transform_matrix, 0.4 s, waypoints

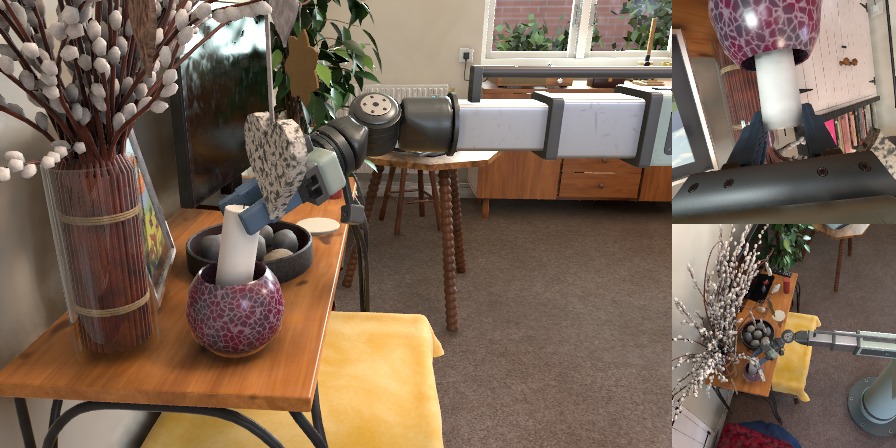R 892 207 166, 69 62 -38, -67 74 0, 43. Camera 723 825 377, 9 -94 -34, -100 -9 -1
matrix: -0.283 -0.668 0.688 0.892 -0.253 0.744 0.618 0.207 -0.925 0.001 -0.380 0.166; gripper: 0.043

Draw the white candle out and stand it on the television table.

matrix: -0.115 -0.668 0.735 0.865 -0.102 0.744 0.661 0.183 -0.988 0.001 -0.154 0.202; gripper: 0.030
